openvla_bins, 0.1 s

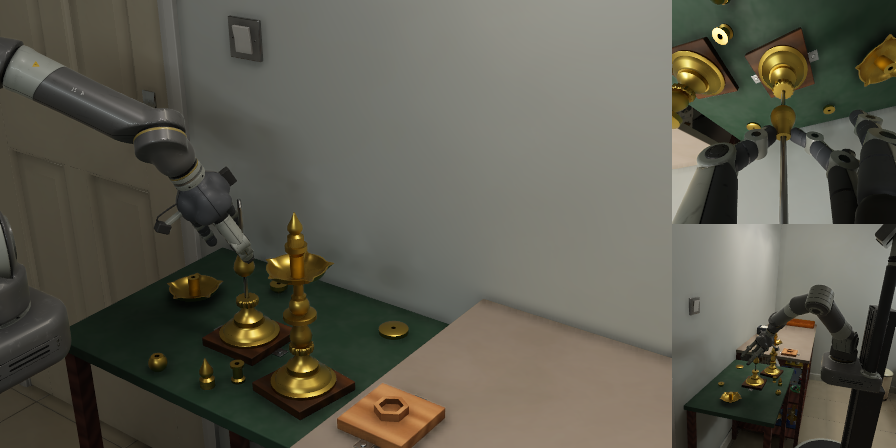R -176 44 1857, 44 69 58, -45 -38 80, 14, tips 0 -21 175, 30 94 177, 0 17 177, -30 94 176. Base. Camera 1002, -3 -91 -41

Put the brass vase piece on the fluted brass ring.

128 137 132 128 128 128 1 128 128 128 128 128 128 128 128 128 128 128 128 128 128 128
